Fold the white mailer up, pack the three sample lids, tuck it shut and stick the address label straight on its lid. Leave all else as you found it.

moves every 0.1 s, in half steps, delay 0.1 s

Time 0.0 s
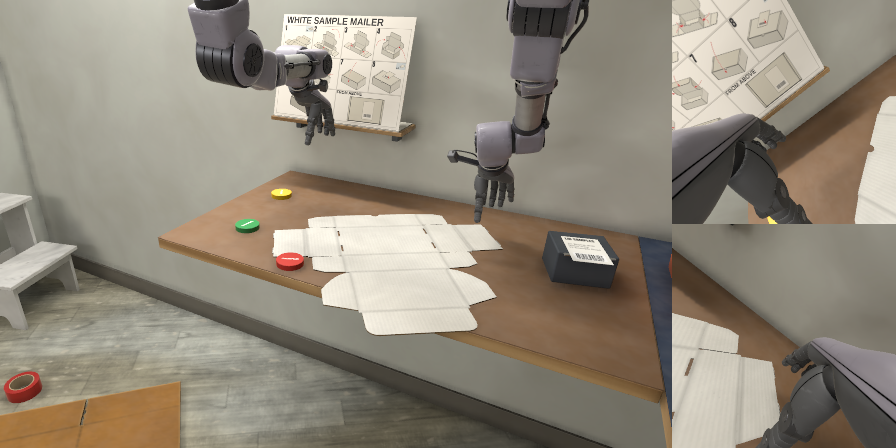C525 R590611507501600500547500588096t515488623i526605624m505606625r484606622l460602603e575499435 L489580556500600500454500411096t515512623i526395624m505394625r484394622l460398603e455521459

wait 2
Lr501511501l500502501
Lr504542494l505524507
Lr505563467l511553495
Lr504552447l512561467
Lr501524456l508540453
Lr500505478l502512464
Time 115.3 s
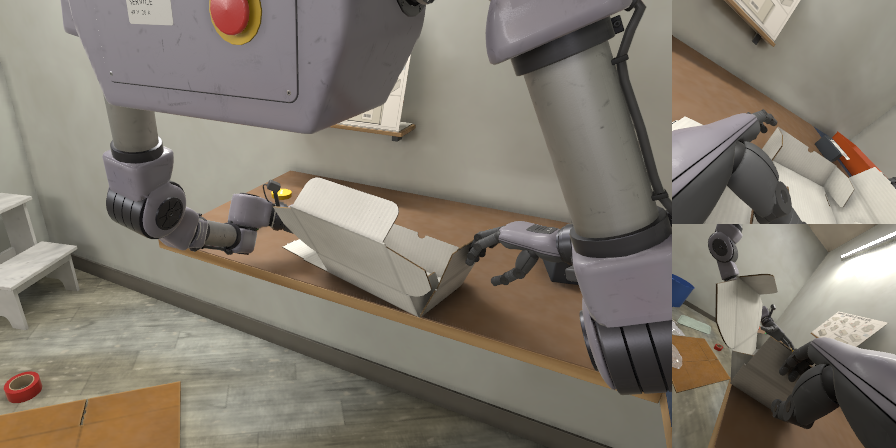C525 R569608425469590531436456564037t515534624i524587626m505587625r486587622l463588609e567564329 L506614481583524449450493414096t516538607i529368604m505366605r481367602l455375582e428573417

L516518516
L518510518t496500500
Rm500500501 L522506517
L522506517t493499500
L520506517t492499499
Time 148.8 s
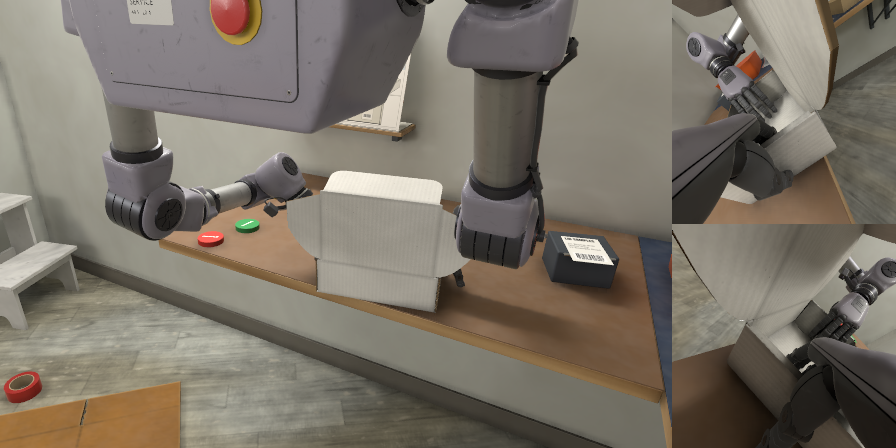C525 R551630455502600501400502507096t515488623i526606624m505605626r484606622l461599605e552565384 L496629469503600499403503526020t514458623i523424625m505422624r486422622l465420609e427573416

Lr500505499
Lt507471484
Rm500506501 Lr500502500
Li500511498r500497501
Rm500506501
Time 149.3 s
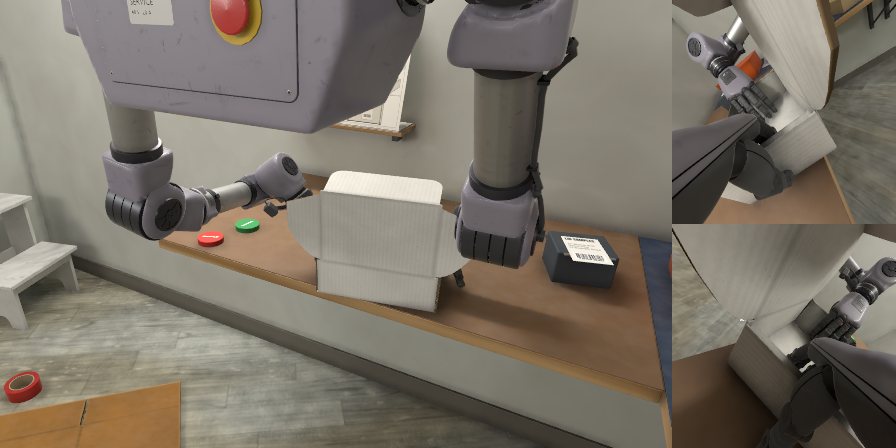C525 R551631455503600501400503507096t515488623i526606624m505606625r484606622l461599605e552565384 L496629469503600499403503526019t515458623i523424625m505422624r487423621l465420609e427573416

R498524494 Li500511498r500499500
R498530494 Li500511498r500503499
Rm500507501 L506496496i500511498r500504499
R500530494 L504498498t506471485i500511498r500502500
Rm500507501 L500498498i500510498r500498500
L498498498i500511498
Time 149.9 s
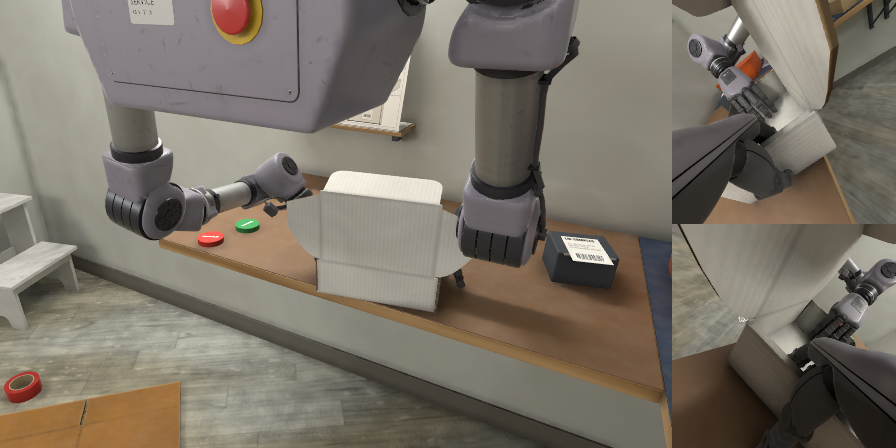C525 R551631455501600501400501506096t515488623i526606624m505606625r484606622l461599605e553565384 L496629469503600499404503526019t515457622i523424625m505423624r487423621l465420609e426573416

L496498498t505472486i499514498m500505499r500505499l500501500
L494498500t505472486i499515497r500505500l501503500
Rm500504502 L494498500500500500500i499515497m500506499
Li499516496m500507498r500504500l501504500
Rm500503502 Lt505475487r500505499
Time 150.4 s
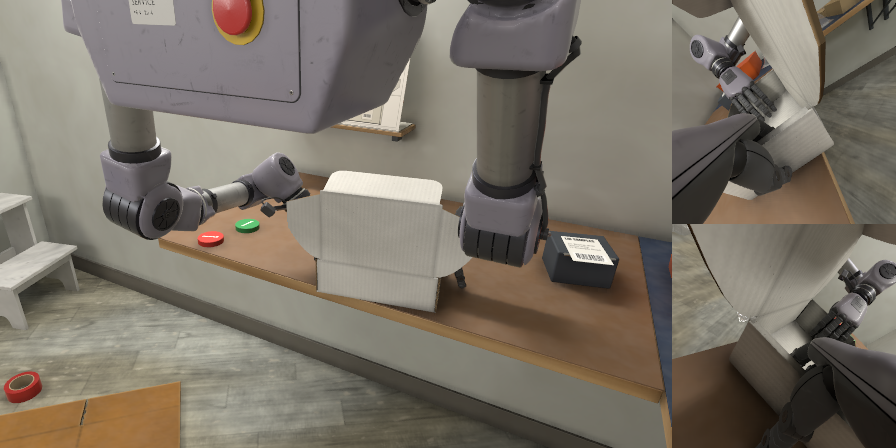C525 R552631455501600501400501506096t515488623i526606624m505608624r484606622l461599605e553565384 L495629469503600499404503526012t515452622i523425625m505424624r487424621l465422609e425573416

Li499515497m500507499l501503500
Rm500503502 Lt505476488i499513497m500504500r500504500l501503500
Lt505476488m500504500l500503500
Li499512497r500503500l500503500
Rm500503502 Lt506475487r500504499l499502500
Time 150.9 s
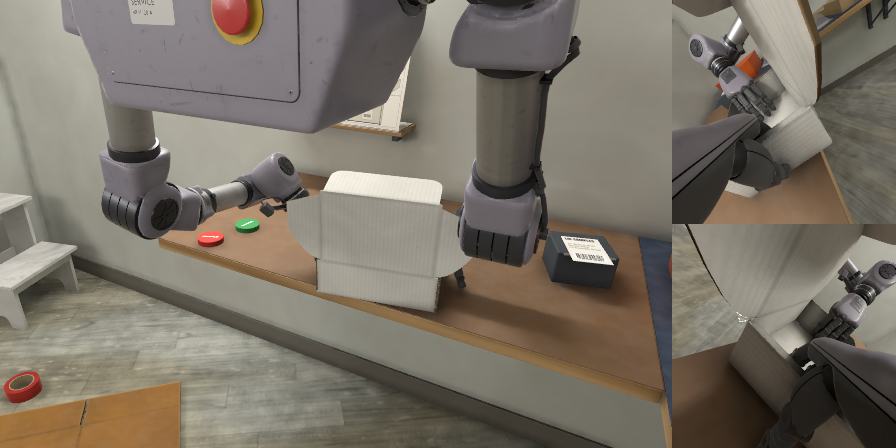C525 R552631455501600501400501506096t515488623i526606624m505608625r484606622l461599605e553565384 L494629469503600499404503526004t515449622i523431624m505429623r487429621l466427609e425572416

L506496496i499513497m500504499l499502500
Rm500502502 L508496496r500504499l499501500
L512496496t505474486l500502500
L514496496i500512496
Rm500503502 Lt506473485
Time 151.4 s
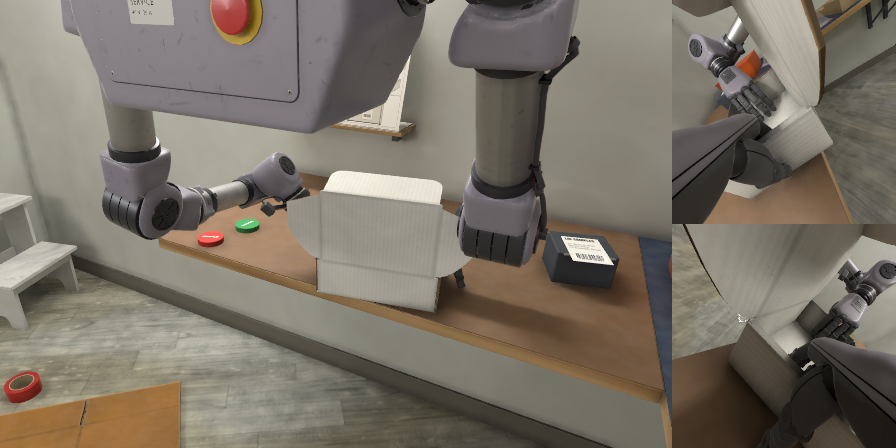C525 R551631455501600501400501506096t515488623i526606624m505606625r484606622l461600604e553565384 L495629469502600499404502526004t514451623i522432624m505431624r487430621l467429609e425573416

L512496496i500511497
Lt506472484i500510497
Li500510497l500499500
Li500510497
Rm500504502 Li500510497
Lt506472485i500510497l500501500
Li500510497
Rm500505502 Li500510497
Li500510497l500499500
L512498496i500510497
L512500496500500498500i500510497m500503499r500501500
L512506496500500502500i500510497m500503498l500501500
L512510496502500504500i500510497
L512514494502500506500t506467480i499511497m500501500
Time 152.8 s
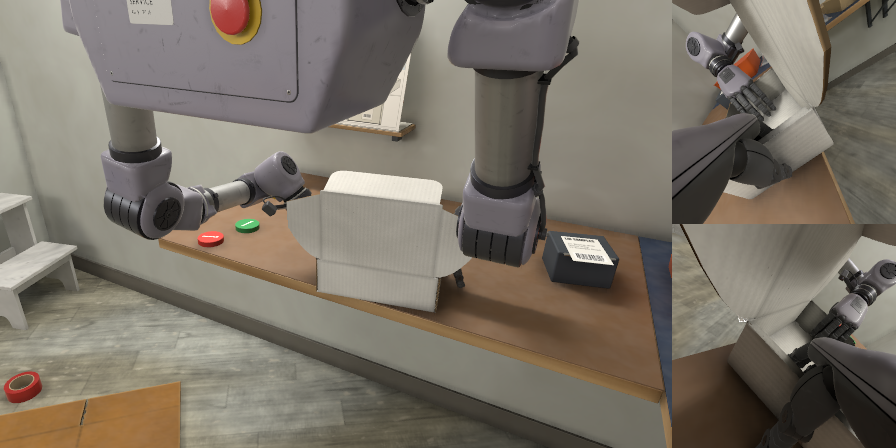C525 R551631455501600501400501506096t515488623i526606624m505606625r484606622l461600604e553565384 L495629469501600500404501526004t515451623i522433624m505432623r487431621l467429609e426573416

R496522494m500506502 L512514494l500499500
R494508494 L512512494498500498500
R492496494m500507501 L512508494
R494488496m500509499 L512506496498500494500l500501500
R494484504498506492500m500508498 L506506508498504496500t506470482i499513496m500504499r500505499
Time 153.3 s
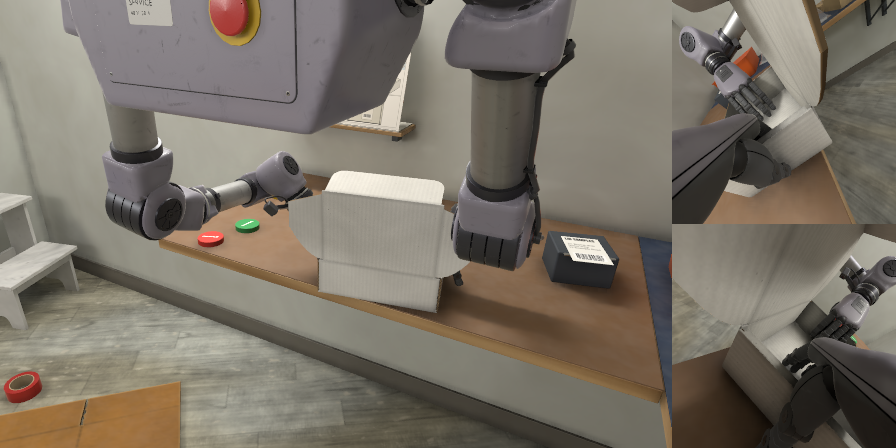C525 R550630455504600500400504507096t515487623i526606624m505610627r484606622l461600604e551566383 L496629469500600500404500526004t514449622i522431624m505429624r487429621l467428609e427573416

R484488518498510496500m500500498 L495504532500514498500i499514496
R479496529498514496500m500497499 L491504552500520500500
R477498533500516496500m500495499 L491504558500522500500i499515496
R477500531500516498500t500503501m500495500 L491504558500522502500
R477502529500516500500 L493506556500524502500
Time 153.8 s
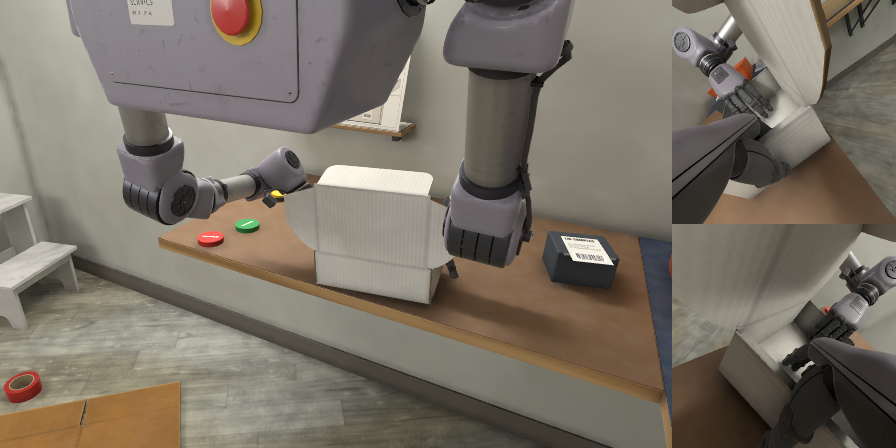C525 R548627459506600499401507516096t515486622i526606624m505610625r484606622l461600604e548566385 L495629477502600499407502538003t514448622i523430625m505429624r487430621l467429609e429571426

R479500529500514498500 L493506556500522500500t505472483r500503499l500499500
R477500531500514498500 L493504556500524500500
R481500524500512498500t499503501 L495504542502518502500
Rt499503501
Rt499503501 L502504502i499517495r500503500l500501500
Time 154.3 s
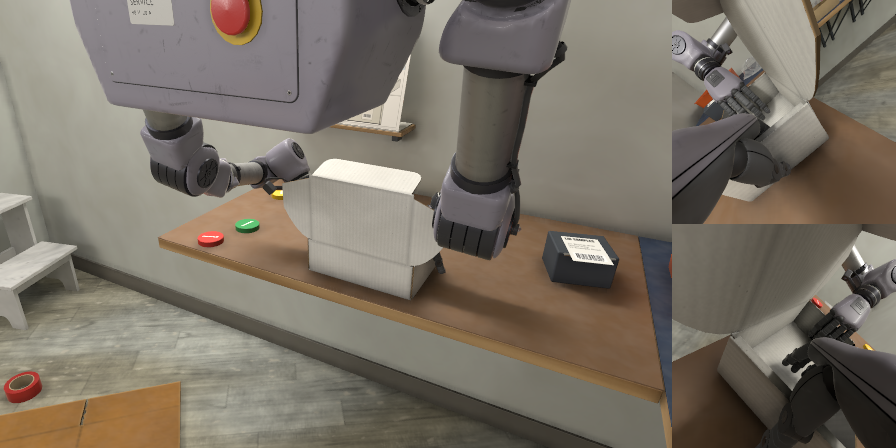C525 R543627466506600498404507528096t515487623i526606624m505606625r484606622l461600604e546565388 L493630491501600499417502555004t514448622i523429625m505429624r487430621l467429609e435565442

hold
Lt505477487i499513497
Lt503487494i499508498m500502499r500501500
Lt500500499i500500501m500500501r500500499l500499500
Lt500501500i500499500m500499500r500499500
Lm500499500l500498500
Lt500499499i500499499m500498499r500498500l500498500
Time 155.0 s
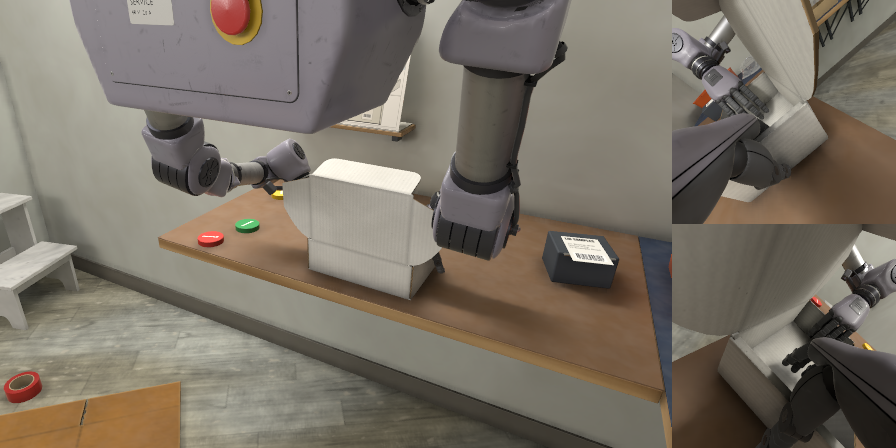C525 R543627466507600498404507529096t515488623i526606624m505606625r484606622l461600604e545565388 L493630491501600499417501555007t513450622i523428625m505429625r487430621l467429609e435564443

Lt500500499i500498500m500498500r500498500l499497500
Lt500505499i501495500m500495500r499494500l499495500
Rt500501500 Lt501513500i501491500m500491501r499491500l498492500
Lt501526500i501489500m500488501r499489500l498490500
Lt502530501i501488500m500487501r499488500l498489500
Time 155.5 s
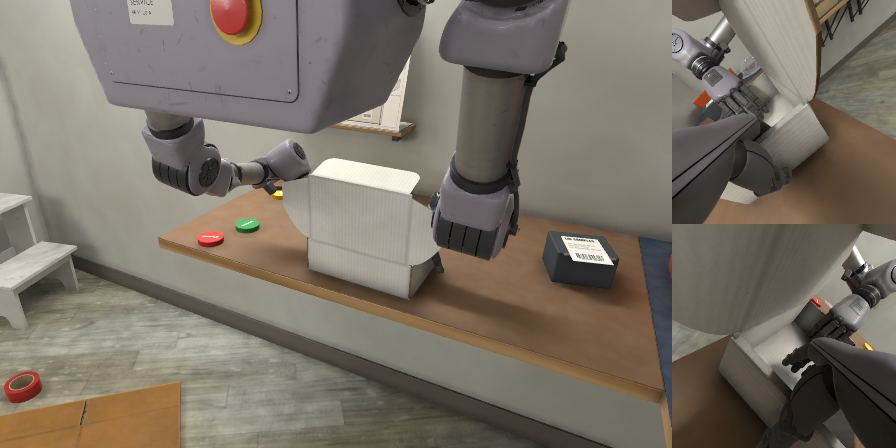C525 R542627466507600498404507529096t515489623i526606624m505606625r484606622l461600604e545565388 L493630491501600499417501555018t514456622i523422625m505423624r487424621l466423609e436564442

Rt500499500 Lt501524502i501489501m500487501r499488500
Rt500498500 Lt500517501i501491500m500488500r499489500l499493499
R500494500 L500494500t500513501i501489500m500488500r499489500l499494498
R500460500 L498464500t500512501i501488500m500489500r499489500l498492497
R500424500 L498430500t500512500i501490499m500490500r499489500l498490496
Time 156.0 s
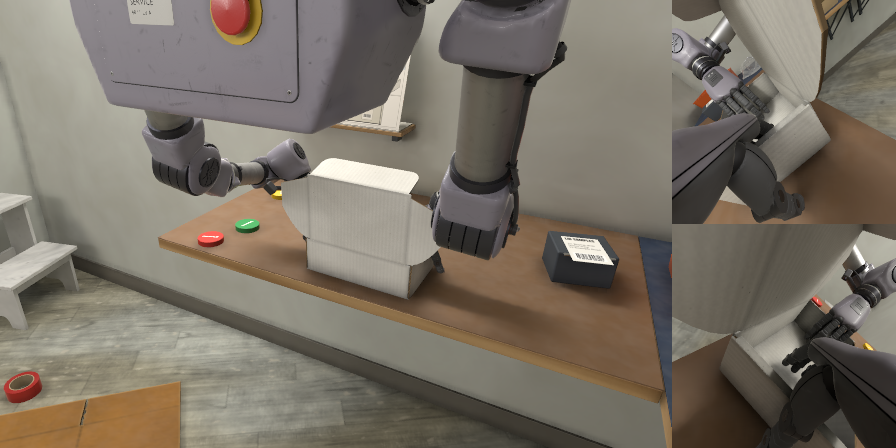C525 R542628466507600498404507528096t515488623i526606624m505606625r484606622l461600604e545565388 L493630491501600499417501555067t515488624i525407625m505405625r485408621l463411609e436565442

R500404502 L500412502t500511500
R508404498500502502500 L498410502t500509500r500496500l499494497
R536436487502506508500 L478432515496500498500t501509499i500499500r500498500
R565472472504510514500 L457454529496498496500t500508498
R587496464504514518500 L441474541496498494500i500499500
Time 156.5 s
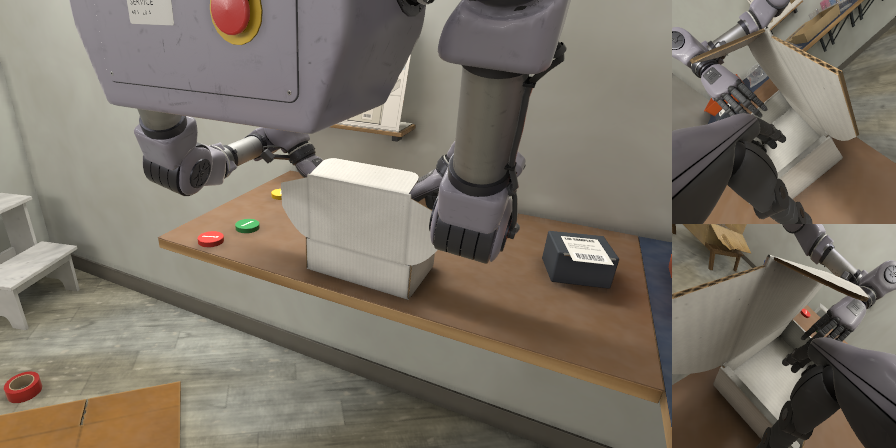C525 R545607465505600499405505530096t515488623i526606624m505606625r484606622l461601604e546565387 L491610492502600499417502555096t515507625i526395624m505393625r484395621l460398603e431564443

R583502466504514518500 L439486544496498492500
R555504479502510512500 L459494531t500501500
R522504491502504506500 L482500514
R502502498 L498502500
hold
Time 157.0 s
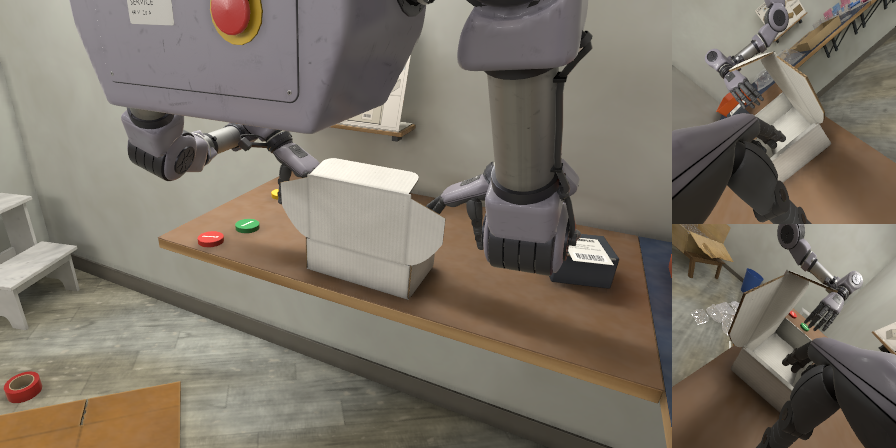C525 R560607459493600503408493538096t515488623i526606624m505606626r484606622l461601604e560565379 L480606500506600496416507554096t515513623i526394624m505393625r484394621l460398603e423560449

hold
Lr500501501
Lr502521501l502508504
Lr505553486l508536505
Lr505561460l512560485
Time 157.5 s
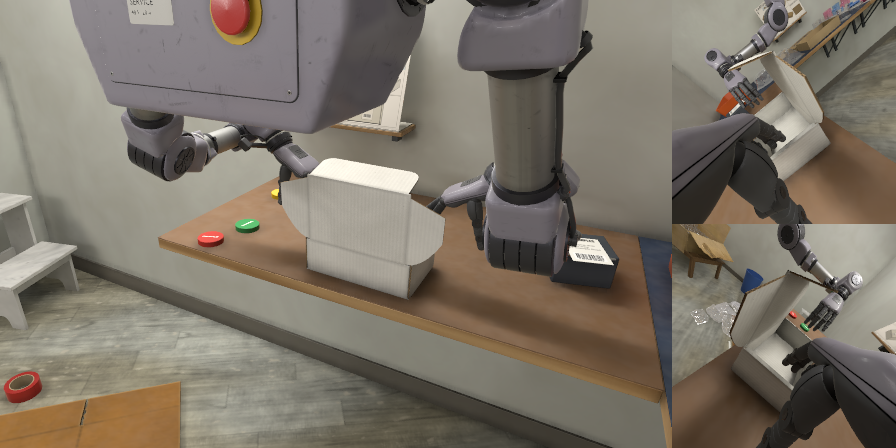C525 R560607459493600503408493538096t515488623i526606624m505606626r484606622l461601604e560565379 L480606500506600497416507554096t515512623i526394624m505393625r484398623l461399604e423560449

Lr503543446l511555458
Lr501515462l505529454
Lr500503484l501506472
Lr500500494l500499490
Ll500499496
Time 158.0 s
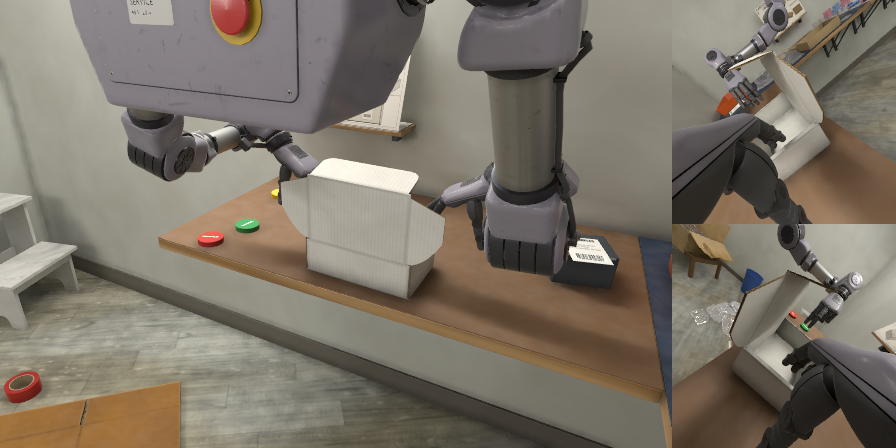C525 R560607459493600503408493538096t515488623i526606624m505606626r484606622l461601604e559565379 L480606500506600497416507554096t515512623i526394624m505393625r489460570l473463563e423560449

Rr500499500
Rr502480500l501494503
Rr504449487l507466504 Lr500500499
Rr505437457l512441485
Rr503457447l511445458
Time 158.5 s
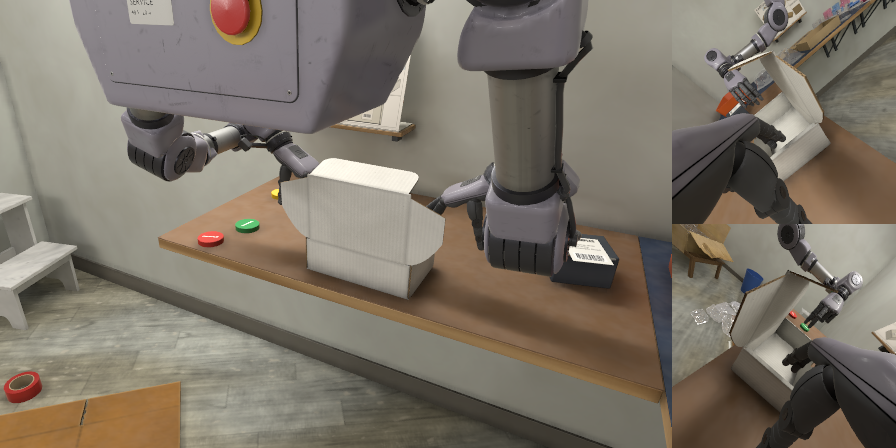C525 R560607459493600503408493538096t515488623i526606624m505606626r487570617l465580610e559565379 L480606500506600497416507554096t515512623i526394624m505393625r489460566l473463560e423560449

Rr501484458l505471453
Rr500498485
Rr500500495l500500491
Rl500501496
Rl500501498
hold
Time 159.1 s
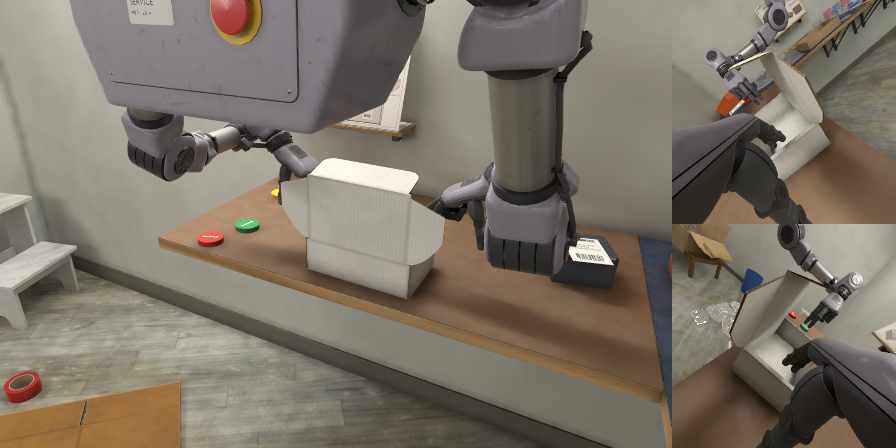C525 R560607459493600503408493538096t515488623i526606624m505606626r489540567l473537560e560565379 L480606500506600497416507554096t515512623i526394624m505393625r489460566l473463560e423560449

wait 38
R502522490500504500500 L510522502500504500500
R502542482500508500500 L518542504500508500500
R502546482 L516544500
R502532494 L506534500
R500528500 L498528502500500502500
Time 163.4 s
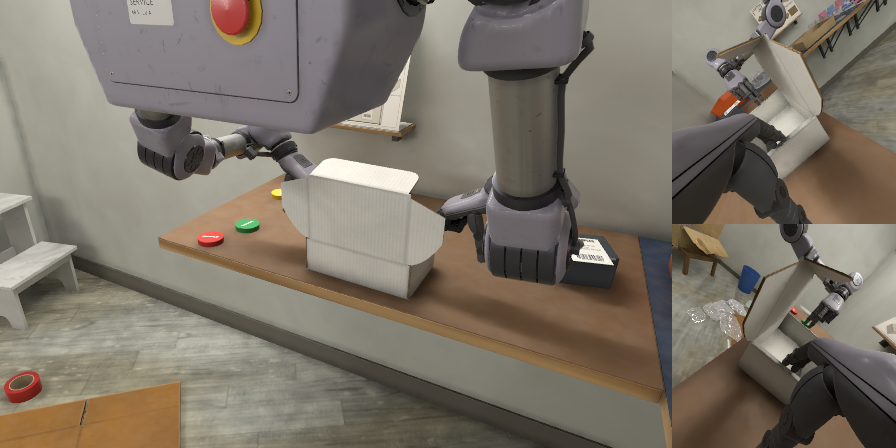C525 R560613456493600503409493542096t515488623i526606624m505607625r489540567l473538560e559567375 L483613500506600496418508557096t515512623i526394624m505393625r489460566l473463560e428560450

R500534498498502498500 L500534500m500502501
R502532496 L502528496m500504502
Ri500498501 L498526494m500506502
Ri500497501 Lm500507503
Ri500496502m500497503
